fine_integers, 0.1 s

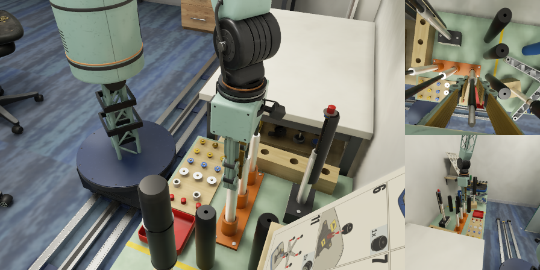R 91 -789 239, 0 0 -100, -78 -63 0, 28. Base. Camera -213 -1197 799, 36 67 -65, 88 -48 0
9132,-78939,23882,-28332,13568,-4,2817,0,0,0

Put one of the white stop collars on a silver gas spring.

9134,-78945,23868,-28323,13566,3,3405,10,8,4
